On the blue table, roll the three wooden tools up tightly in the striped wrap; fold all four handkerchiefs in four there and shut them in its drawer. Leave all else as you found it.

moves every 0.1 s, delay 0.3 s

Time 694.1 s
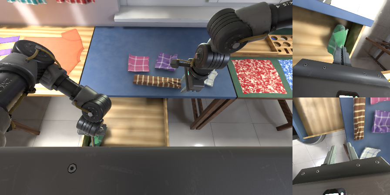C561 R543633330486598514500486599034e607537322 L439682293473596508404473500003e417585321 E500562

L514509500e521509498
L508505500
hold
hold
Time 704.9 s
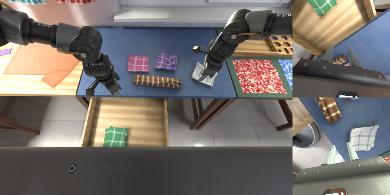C561 R574651357495600509534493594034e617549318 L468649337509599513441495581044e407553326 E500562

R516519513499505499500 L517501545502520499500
R514519512499505500500 L518503547502520498500
R512516512500504500500 L518503546503519498500e529500507
R511514510500504500500 L515504540503516498497
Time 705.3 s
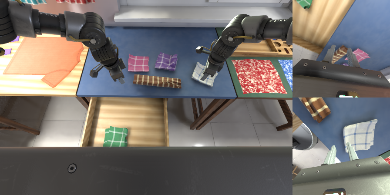C561 R581659363496600507541495591034e615554319 L474648354514598513465493593039e412551327 E500562

R509510507500503499500 L512502531502513499500
R505506504 L507501517
L503500507501503500500
hold
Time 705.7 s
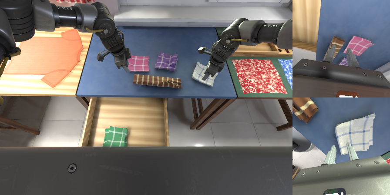C561 R585665367497600506546496589034e613559319 L480649371519597511488491599036e423551329 E500562

hold
hold
R499505499
R498511499500501500500
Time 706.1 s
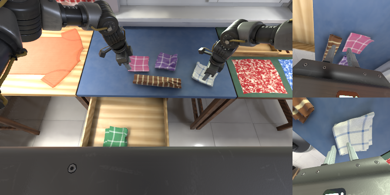C561 R586666368498600506547495588034e612560320 L482649374520597511493490599036e427552330 E500562

R497516498
R497516498500501500500
R498515498
R498514499500501500500
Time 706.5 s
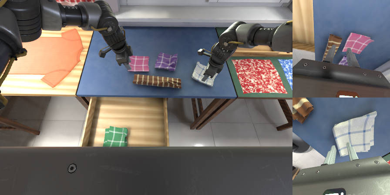C561 R586669368498600506547495588034e611562320 L482649374520597511493490599036e427552330 E500562

R499511500
R499509499
R500507500
R500505500500500500497
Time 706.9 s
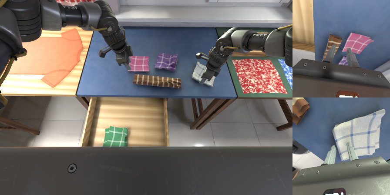C561 R585675367498600506548496588034e609566320 L482649374520597511493490599036e427552330 E500562

hold
R501501501
R501501502500500500496
R501501502500500500492
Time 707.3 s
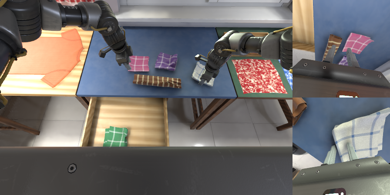C561 R585677367498600506548495587034e608569320 L482649374520597511493490599036e427552330 E500562

R501501501
R501501501500500501496
R501501502
R502502502500500500495
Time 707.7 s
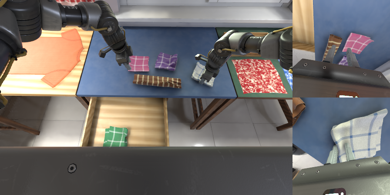C561 R585677368498600507548495587024e608569320 L482649374520597511493490599036e427552330 E500562

R501502502
R501502502500500500496
R502502502
R502502502500500500496
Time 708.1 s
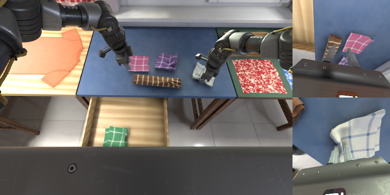C561 R586677369498600507548495587015e608569320 L482649374520597511493490599036e427552330 E500562

R502502502
R502502502499500500497
hold
R501502501500500500497
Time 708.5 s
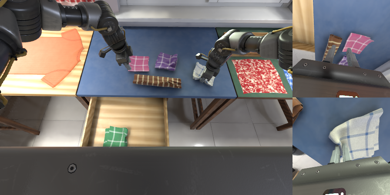C561 R586677370498600507548495587010e607569321 L482649374520597511493490599036e427552330 E500562

R501502500500500500497
R501502500500500500497
R501502500500500500497
R501502500500500500497e498498501
hold
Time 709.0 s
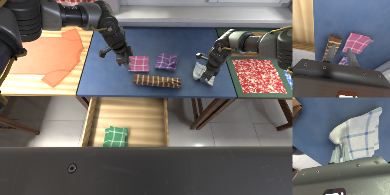C561 R586677370498600506548496587009e607569321 L482649374520597511493490599036e427552330 E500562

hold
R500502500500500500497
hold
R500501500
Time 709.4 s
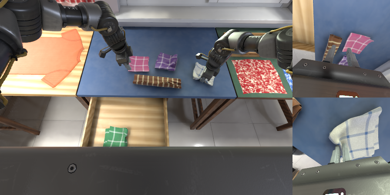C561 R587678370498600506548496587009e606569321 L482650374520597511493490599036e427552330 E500562

hold
R500500500
hold
R501500500500500500497
R501499500
hold
R500496501
R500491501
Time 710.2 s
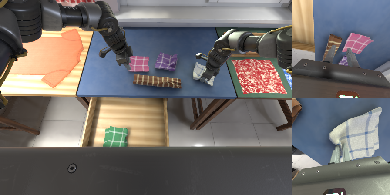C561 R586677370498600506548496587009e606569321 L482650374520597511493490599036e427552330 E500562

R500486502500500500497
R501484501
R502481502500500500497
R503476503
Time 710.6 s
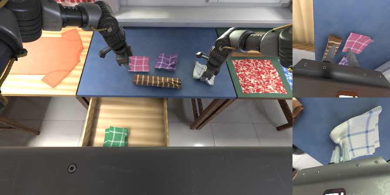C561 R587675370498600506548496587008e607568321 L482650374520597511493490599036e427552330 E500562

R502472505500500500497
R502471505
R501477504
R501487502500500500504
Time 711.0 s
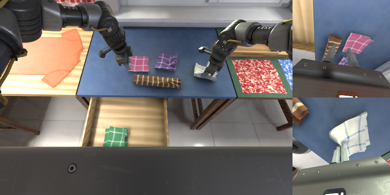C561 R587667371498600507548495587002e609562321 L482650374520597511493490599036e427552330 E500562

hold
hold
hold
hold
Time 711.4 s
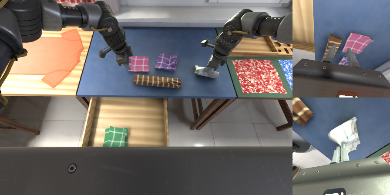C561 R588659373498600506548495587002e611557321 L482650374520597511493490599036e427552330 E500562

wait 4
R500491500
R500481499500499500500
R500472499e506478499
R500470498500498500500
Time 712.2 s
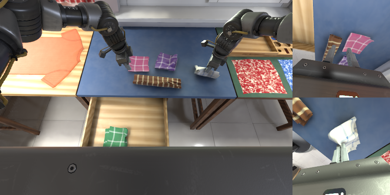C561 R588659373498600506548495587002e611557321 L482650374520597511493490599036e427552330 E500562

R500472499
R500477497499498500500
R497484490499497500500
R495488480500495500500
